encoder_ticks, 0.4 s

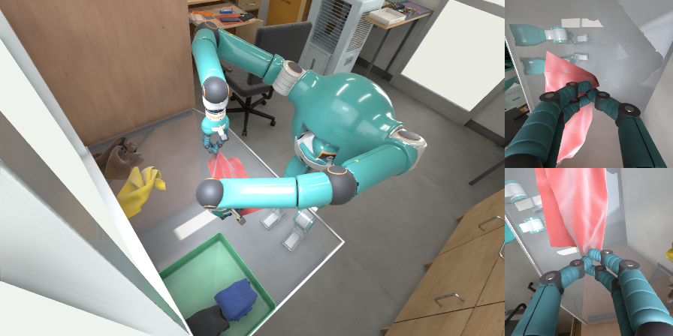R joints 126 84 -85 119 108 -87 79, 444 -229 938, 0 0 -100, 96 -29 0, 0, tips 0 -3 145, 12 7 147, -12 -2 145. L joints 126 22 -101 45 -45 95 42, 525 -29 863, -43 -3 -90, 90 -7 -43, 0, tips 0 6 146, 12 -5 147, -12 -3 147. Torso joints 378. Base. Camera 814 228 1574, -50 -38 -78, -71 69 12
3482,2998,1077,3400,3273,1060,2942,0,0,-3,145,12,7,147,-12,-2,145,3484,2293,896,2565,1535,3129,2525,0,0,6,146,12,-5,147,-12,-3,147,378,0,0,2048

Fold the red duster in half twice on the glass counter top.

3491,2987,1086,3370,3284,1041,2929,1,0,19,131,12,-13,137,-12,-17,136,3484,2294,896,2565,1535,3129,2525,1,0,-18,131,12,14,137,-12,17,137,378,0,0,2048
